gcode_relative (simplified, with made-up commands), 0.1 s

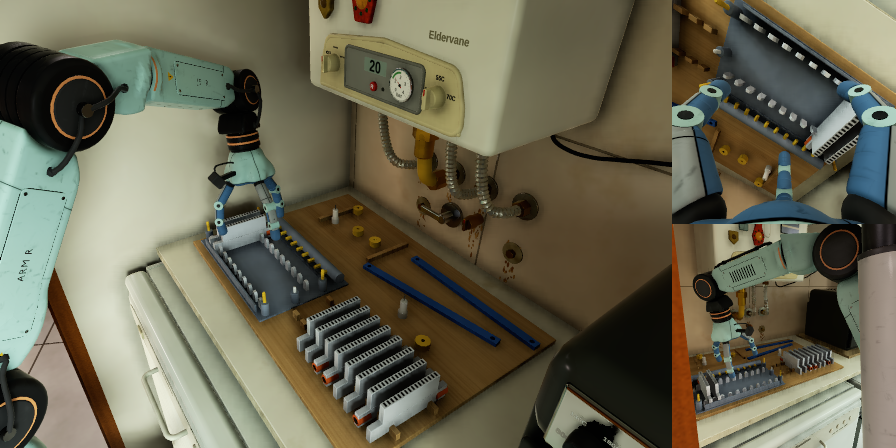R 439 178 106, -1 -24 -97, 3 97 -24, 128, tips 0 -72 147, 62 37 147, -62 37 147. Base. Camera 118 -526 580, 50 69 -53, 82 -58 1

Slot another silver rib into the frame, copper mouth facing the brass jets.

G91 G1 X0.5 Y-24.0 Z0.0 A0.0 B0.0 C0.0 S128.8
